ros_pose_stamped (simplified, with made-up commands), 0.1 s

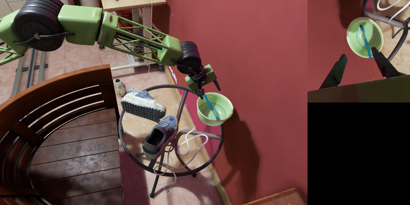R 1268 14 815, 54 2 -84, -83 -11 -54, 70. Base. Camera 984 -539 1470, 4 61 -79, 100 -5 1
pose: {position: {x: 1.2676, y: 0.0138, z: 0.8145}, orientation: {x: -0.715, y: 0.639, z: -0.205, w: 0.195}}
gripper: {position: 0.0702}
base: {forward: 0.0000, left: 0.0000, turn_left: 0.000}

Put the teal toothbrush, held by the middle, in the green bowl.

pose: {position: {x: 1.2656, y: 0.0129, z: 0.8276}, orientation: {x: -0.716, y: 0.639, z: -0.203, w: 0.194}}
base: {forward: -0.0001, left: 0.0002, turn_left: 0.000}
